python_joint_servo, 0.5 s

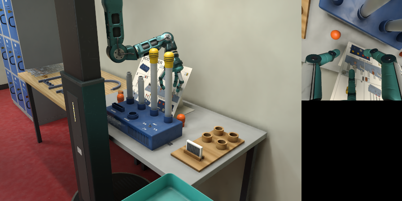R joints 18 -7 112 -37 -95 -114, 312 -140 191, -4 4 -100, 4 100 3, 70, tips 0 -43 153, 37 22 152, -38 22 153. Torso joints 835. Base. Camera -593 -1098 676, 57 72 -39, 78 -63 -1
arm.servo_j([0.310, -0.117, 1.962, -0.648, -1.655, -1.981])
arm.gripper.move(0.070)
arm.move_thumb(0.000, -0.043, 0.153)
arm.move_index(0.037, 0.022, 0.152)
arm.move_middle(-0.038, 0.022, 0.153)
torso.move(0.835)
base.move(0.000, 0.000, 0.000)

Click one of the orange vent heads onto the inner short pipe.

arm.servo_j([0.530, 0.039, 1.502, -0.697, -1.602, -1.534])
arm.move_thumb(0.000, -0.044, 0.152)
arm.move_index(0.037, 0.021, 0.153)
